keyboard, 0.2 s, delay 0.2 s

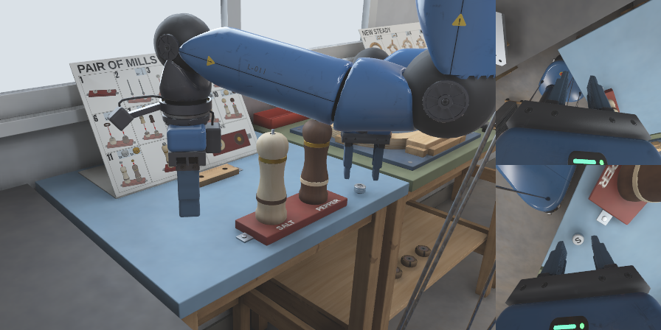R 241 387 912, 0 100 0, -99 0 14, 48. L -85 303 608, -1 100 0, -11 0 99, 37. Base. Camera 422, 0 38 93, 100 0 0

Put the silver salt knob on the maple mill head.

L> a6 f4 s3 q1
